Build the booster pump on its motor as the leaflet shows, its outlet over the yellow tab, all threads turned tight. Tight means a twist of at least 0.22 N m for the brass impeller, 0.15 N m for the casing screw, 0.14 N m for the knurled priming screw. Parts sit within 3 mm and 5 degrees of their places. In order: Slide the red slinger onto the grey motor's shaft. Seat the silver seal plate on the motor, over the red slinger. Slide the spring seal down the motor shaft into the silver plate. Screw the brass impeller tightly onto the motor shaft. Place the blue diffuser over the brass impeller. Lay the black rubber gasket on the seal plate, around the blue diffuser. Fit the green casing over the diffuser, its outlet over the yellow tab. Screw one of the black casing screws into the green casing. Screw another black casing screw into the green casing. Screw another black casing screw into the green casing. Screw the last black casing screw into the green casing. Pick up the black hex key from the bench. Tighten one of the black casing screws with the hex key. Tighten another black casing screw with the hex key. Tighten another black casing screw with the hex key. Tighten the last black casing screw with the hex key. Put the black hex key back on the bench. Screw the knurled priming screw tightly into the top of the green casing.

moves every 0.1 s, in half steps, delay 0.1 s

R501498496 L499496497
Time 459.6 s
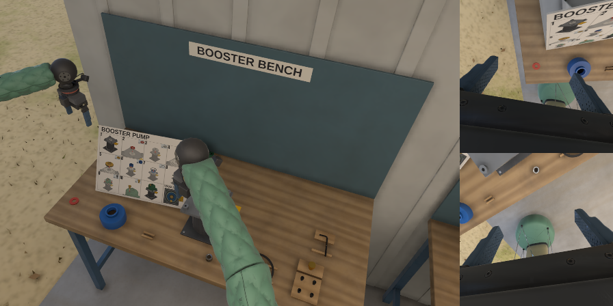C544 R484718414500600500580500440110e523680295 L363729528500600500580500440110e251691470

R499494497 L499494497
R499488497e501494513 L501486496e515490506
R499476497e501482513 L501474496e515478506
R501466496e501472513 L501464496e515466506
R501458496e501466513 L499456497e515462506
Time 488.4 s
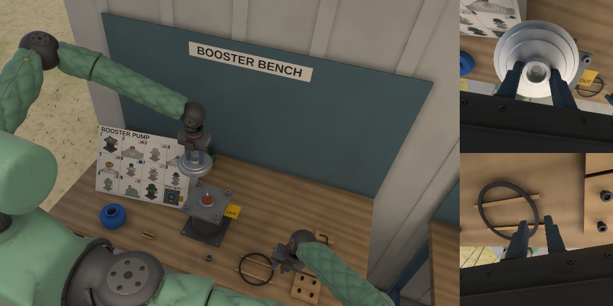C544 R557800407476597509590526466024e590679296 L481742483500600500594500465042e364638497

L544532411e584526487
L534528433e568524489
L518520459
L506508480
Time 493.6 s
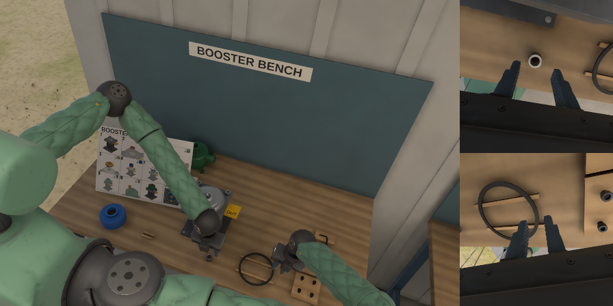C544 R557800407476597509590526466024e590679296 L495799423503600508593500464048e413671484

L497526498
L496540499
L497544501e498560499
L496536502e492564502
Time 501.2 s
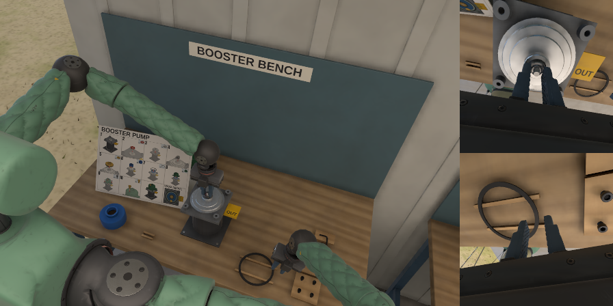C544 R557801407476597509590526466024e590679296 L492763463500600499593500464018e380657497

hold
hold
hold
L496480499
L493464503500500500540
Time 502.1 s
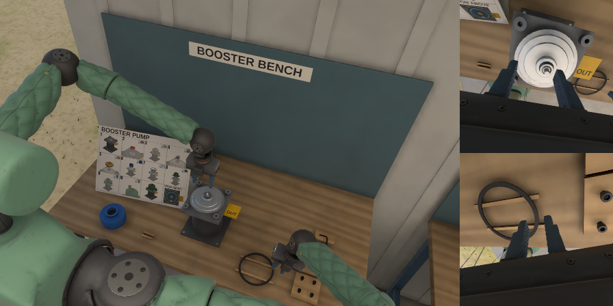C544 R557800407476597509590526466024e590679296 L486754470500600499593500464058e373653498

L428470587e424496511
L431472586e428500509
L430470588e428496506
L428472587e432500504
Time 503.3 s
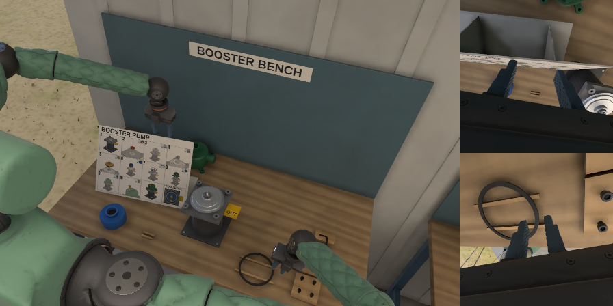C544 R557800407476597509590526466024e590679296 L442742526500600499593500464058e325649499

L427510588e470524498
L431522586e480530501
L433540583e486540503
L439554575503500499500e497542505
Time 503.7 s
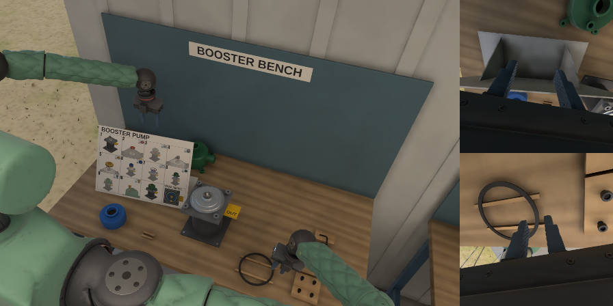C544 R557800407476597509590526466024e590679296 L428746544500600499593500464058e316653498

L444568568e503548507
L449574564e505554506
L448578561e512558508
L448578561e519556508
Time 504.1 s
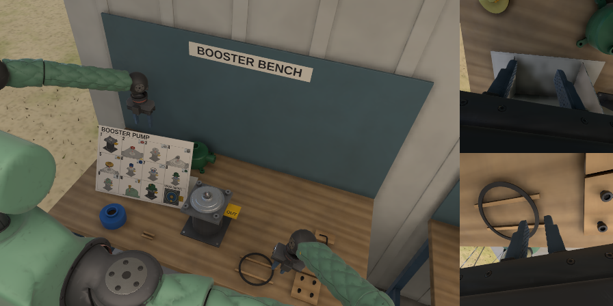C544 R557800407476597509590526466024e590679296 L417761559500600499593500464058e313661499

L447580563e520558506
L450580563e526562508
Re503502514 L450576563e527562506
L448580561e533566505
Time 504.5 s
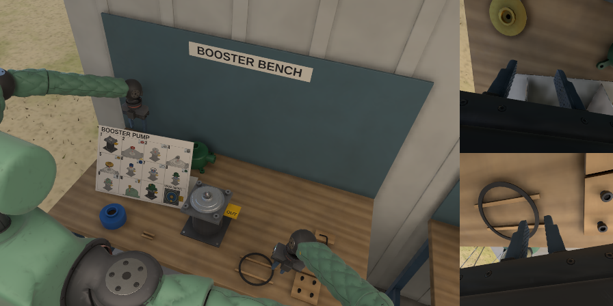C544 R557800407476597509590526466024e590680296 L406778573500600499593500464058e314671499

L449578560e538564504
L453572558
L461560546
L471542531
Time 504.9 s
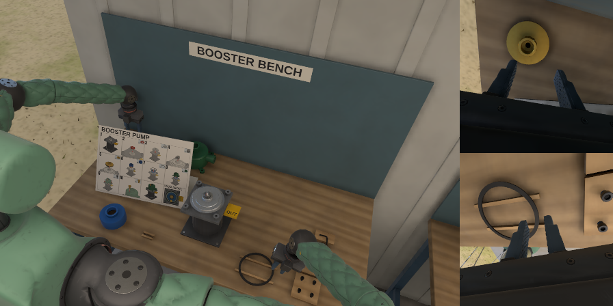C544 R557800407476597509590526466024e590679296 L396795585500600499593500464058e318683500

L484518516
hold
L498496499
hold
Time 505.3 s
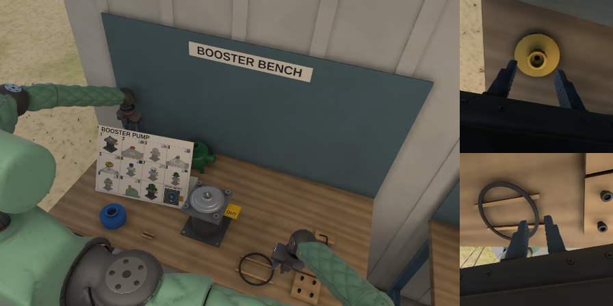C544 R557800407476597509590526466024e590679296 L393799588500600500593500464058e320688500

hold
hold
L500510500
L500524500
L500540500
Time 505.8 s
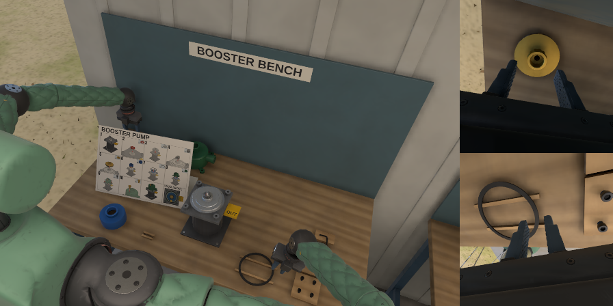C544 R557800407476597509590526466024e590679296 L393800589500600500593500464058e320689500

L499542502e542538499
L498536499
L498520499
L498510496
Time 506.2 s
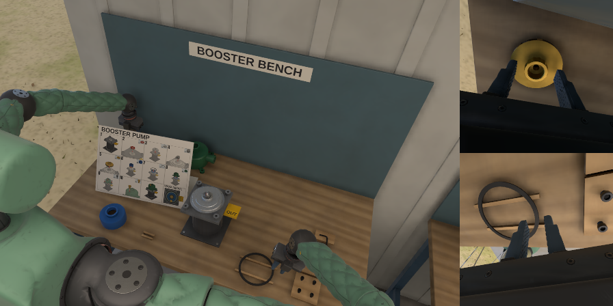C544 R557800407476597509590526466024e590679296 L394808589500600500593500464058e324694500

hold
hold
L498496499500498500460
L498496499500498500460
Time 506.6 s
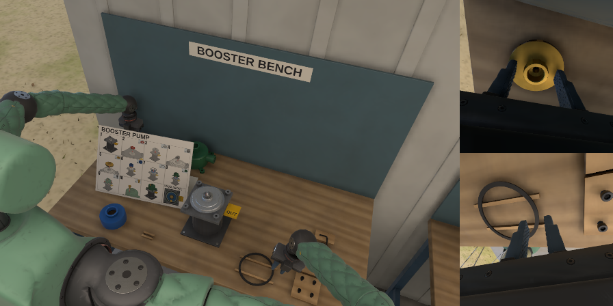C544 R557800407476597509590526466024e590679296 L394810589500600500593500464058e324695500

L498498499501500498460
L498498499501502498465
L497498498500500500500
hold
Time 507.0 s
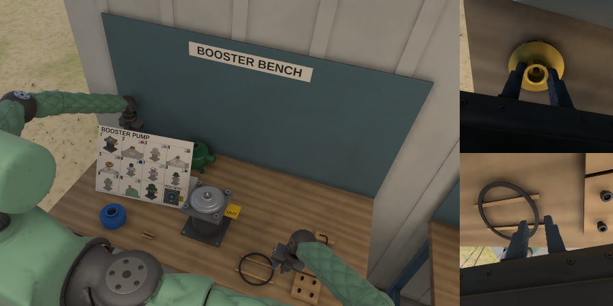C544 R557800407476597509590526466024e590679296 L394810589500600500594500465035e324695500

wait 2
L499480497
L503460492500498500500
L515432479500494500500
L527414460500490500500e489454505
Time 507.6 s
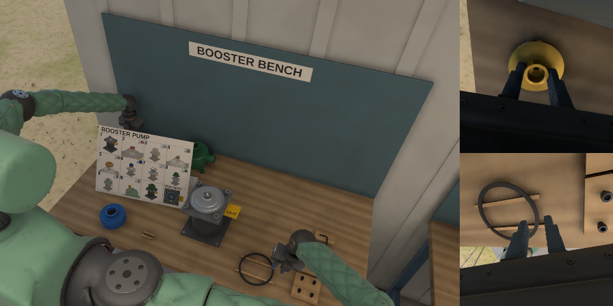C544 R557800407476597509590526466024e590679296 L394807588500600500594500465035e323693500

L535404449500488500500e489444505
L541406443498486499500e496442502
Re504500522 L542408442498486499500
L542410442500486500500
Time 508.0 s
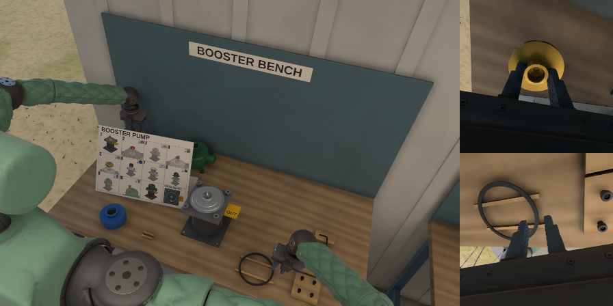C544 R557800406476597509590526466024e590679295 L401790579500600500596500473035e317680500

L542414439500486500500e502460501
L544406443498484499500e507450500
L542408442498484499500e512454501
L542410439500484500500e516456501
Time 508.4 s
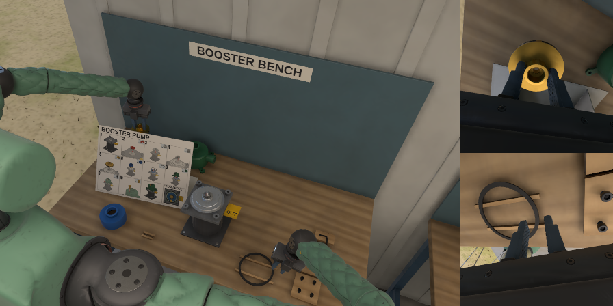C544 R557800407476597509590526466024e590679296 L411772567500600500599500483035e313668499

L541408441500486500500e514458500
L542410442498486499500e519462501
L544414440498486499500e522462500
L547418435500484500500e530460502
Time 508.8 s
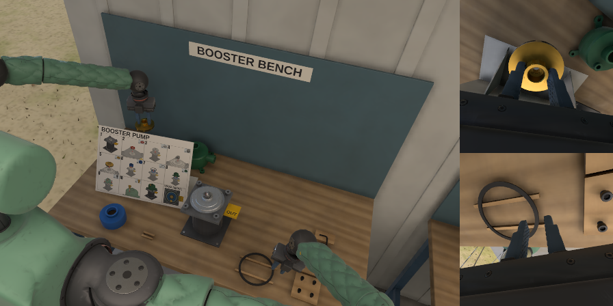C544 R557800407476597509590526466024e590679296 L420754555500600500600500494035e313657498

L551432429500482500500e535464502
L559446421500480500500e545472504
L563468415500478500500e552482506
L564482413500478500500e556486507
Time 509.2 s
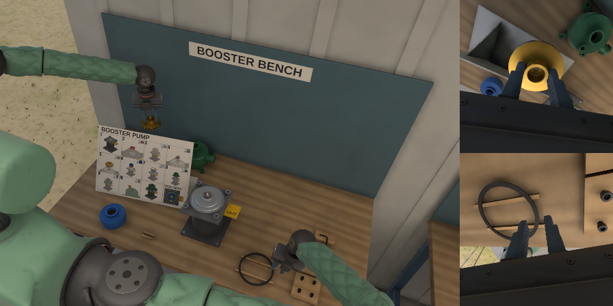C544 R557800407476597509590526466024e590679296 L432740540500600500600500507035e317648498

L565492409498478499500e562492509
L564496410498478499500e565494508
L566498407498478499500e570494507
L565498409500478500500e574492505
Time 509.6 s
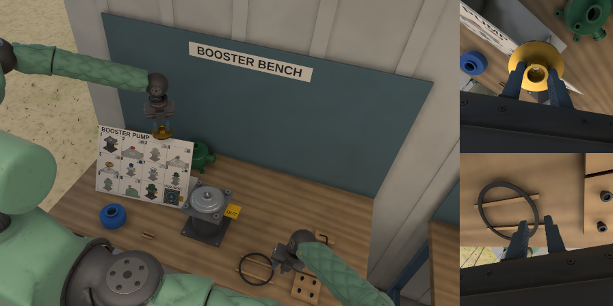C544 R557800407476597509590526466024e590679296 L446739522500600500597500523035e327644499

L566502412500478500500e577498504
L566508412500478500500e580504504
L563514412500478500500e584504502
L564516410500478500500e589510501
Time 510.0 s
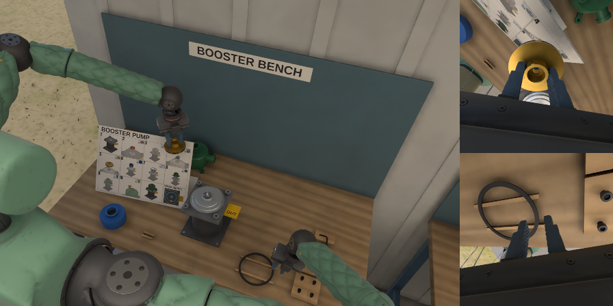C544 R557800407476597509590526466024e590679296 L460740504500600500592500539035e341642499

L562518414501480498500e589512498
L564520413499480497500e590516496
L563520412498478499500e592516493
L563520412500478500500e597516489
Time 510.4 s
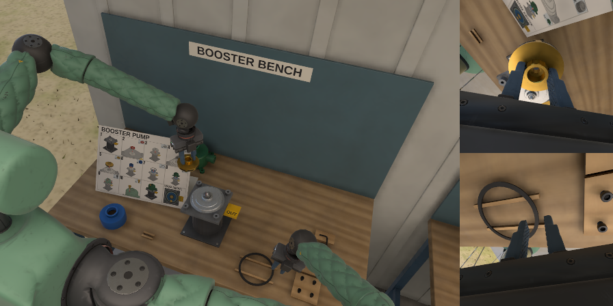C544 R557800407476597509590526466024e590679296 L475745486500600500585500553035e357642499

L563522412500480500500e601514484
L556522422500482500500
L542522439498484499500
L526518462499490497500
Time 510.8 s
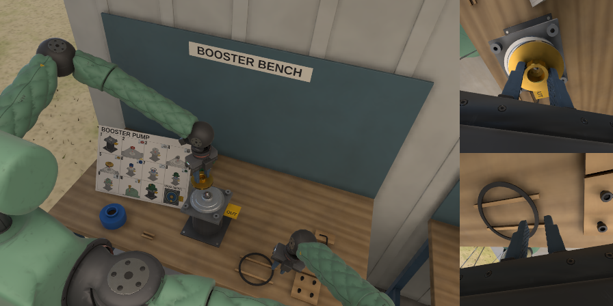C544 R558800407476597509590526466024e590679296 L488750468499600500576500565035e375643496

L509508484501496498500
hold
hold
hold
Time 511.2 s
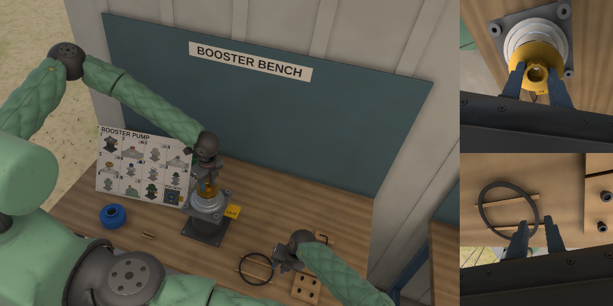C544 R557800407476597509590526466024e590679296 L492754463500600500573500568035e381645495

L498502499
L498508499
L498512499
L496510499
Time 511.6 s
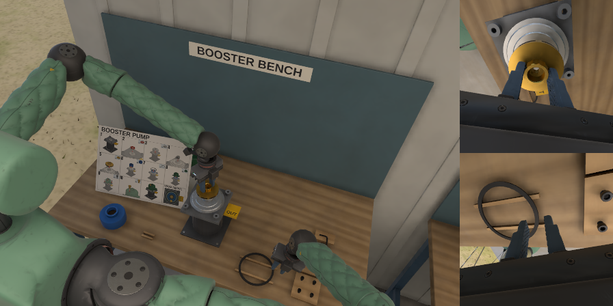C544 R557800407476597509590526466024e590679296 L492755463500600500573500568035e381646495

L496510499
L496506499500506500500
L498502499500546500500e513516499
L498498499500588500500
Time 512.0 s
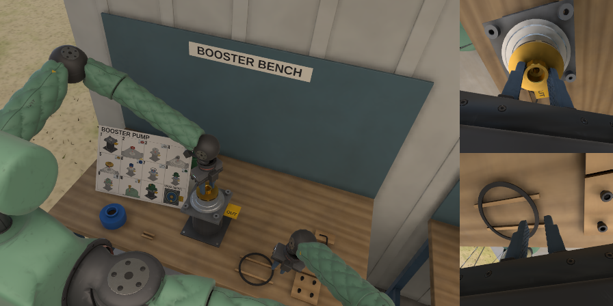C544 R557800407476597509590526466024e590679296 L492758463500600500574500567035e381648495

L498498499500610500500e505526503
L498498499500614500500
L498498499498614499500e502526504
L498498499498614499500
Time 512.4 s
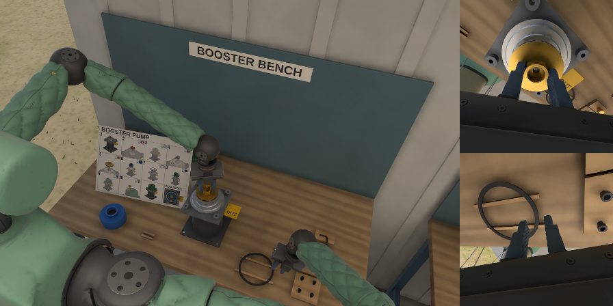C544 R557800407476597509590526466024e590679296 L492758463500600500600500502035e380651496

L498498499500616500500e506524502
L497498498500616500500
L497498498500614500500e503520502
L497498498500614500500e510518500
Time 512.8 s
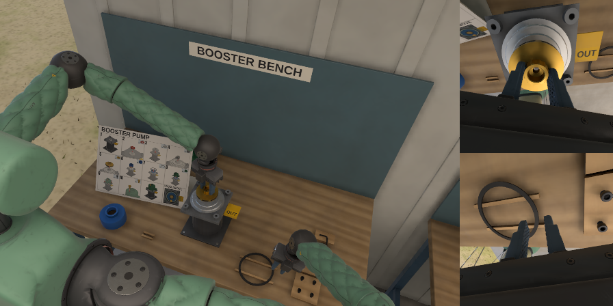C544 R557800407476597509590526466024e590680296 L492758463500600500569500427035e379654497

L496498499500614500500
L496498499498616499500e503522502
L496498499498614499500
L497498501500614500500e507518500
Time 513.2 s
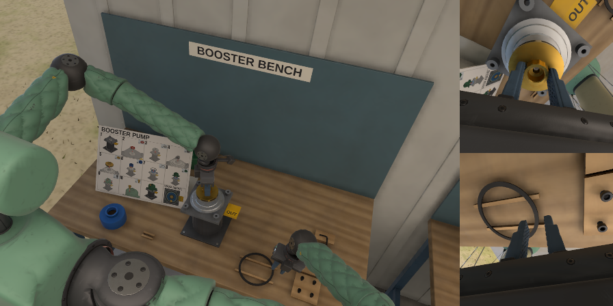C544 R557800407476597509590526466024e590679296 L492758463500600500493500400035e379656497

L497498501500614500500e507518500
L497498501500614500500e507518500
L497498501500616500500e507516500
L497498501500616500500
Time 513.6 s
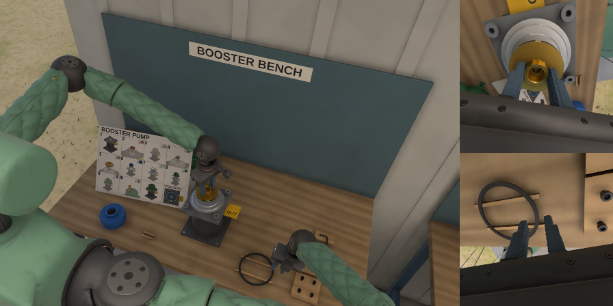C544 R557800407476597509590526466024e590679296 L492758463500600500422500437035e378658498

L497498501500616500500e504516501
L499498502500614500500e511514498
L499498502500616500500e511512498
L499498502500614500500
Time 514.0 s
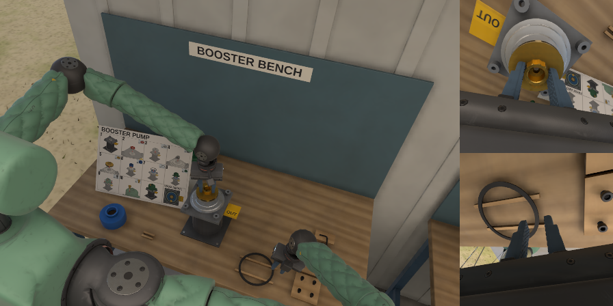C544 R557800407476597509590526466024e590679296 L492758463500600500401500515035e378660498

L499498502500614500500e504514501
L499498502500612500500e511512498
L499498502500614500500e511512498
L500498500498606499500
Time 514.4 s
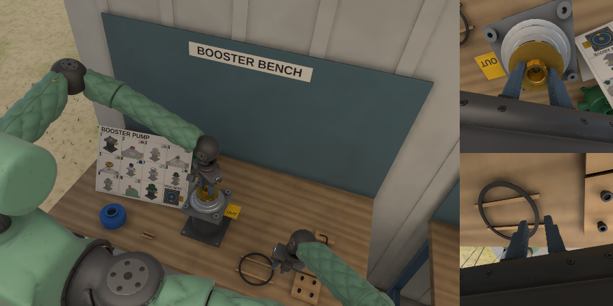C544 R557800407476597509590526466024e590679296 L492758463500600500444500583035e377661498

L500496500499568497500e511512498
L500496500499526497500
hold
hold
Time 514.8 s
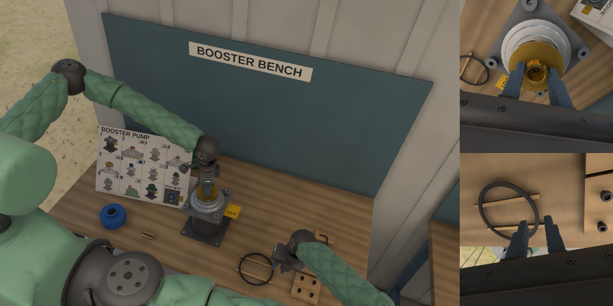C544 R557800407476597509590526466024e590679296 L492758463499600500492500600035e377661498

L500498500499500497512
hold
hold
L498498499500498500500
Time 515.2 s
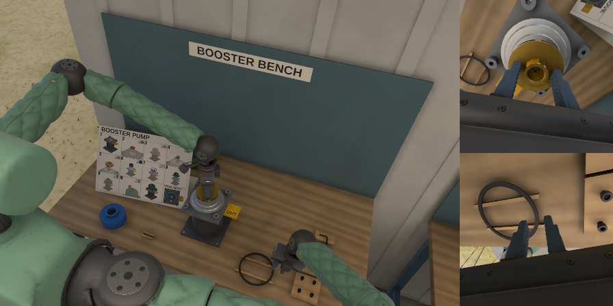C544 R557800407476597509590526466024e590679296 L492758463500600500493500600047e377662498

L497496498500492500500
L497496498500456500500
L497496498500414500500e508504498
L498498499500392500500
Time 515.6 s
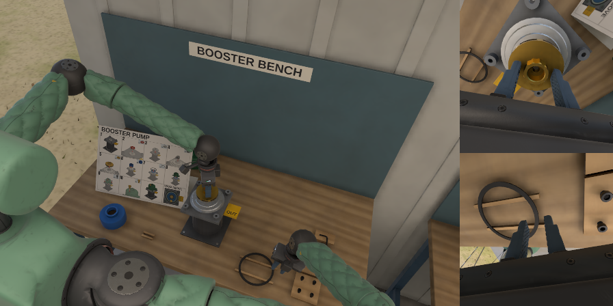C544 R557800407476597509590526466024e590679296 L492758463500600500480500598047e377662498

L498496499500388500500e515500496
L497498498500388500500
L497496498500388500500e512498496
L497496498500388500500
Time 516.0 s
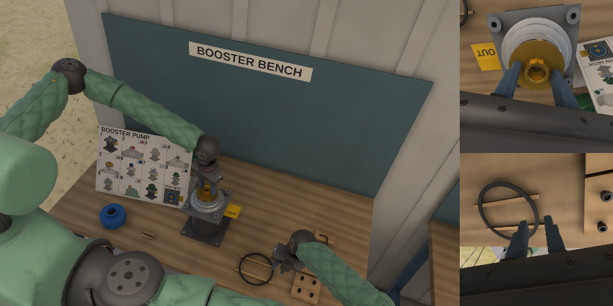C544 R557800407476597509590526466024e590679296 L492758463500600500417500555047e377661498

L498496499500388500500e515500496
L497498501500388500500
L497496501500388500500e515500496
L497498498500390500500
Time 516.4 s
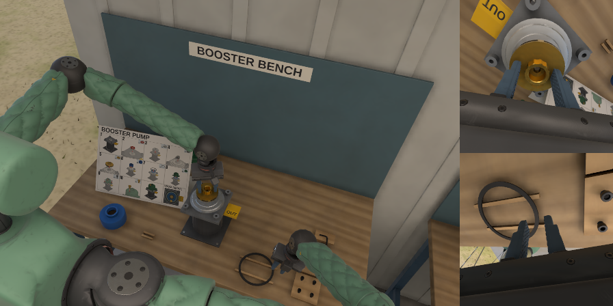C544 R557800407476597509590526466024e590680296 L492758463500600500402500478047e378659498

L497496498500388500500e518502495
L497498498500388500500
L498496499500388500500e515500496
L498498499500390500500
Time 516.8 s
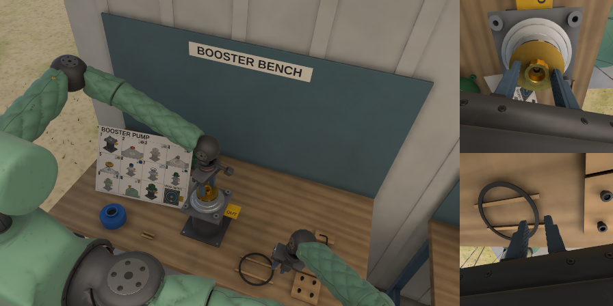C544 R557800407476597509590526466024e590679296 L492758463500600500449500414047e378657498

L498496499500388500500e515498496
L497496498500390500500
L497496498500390500500e512496496
L497498498500388500500
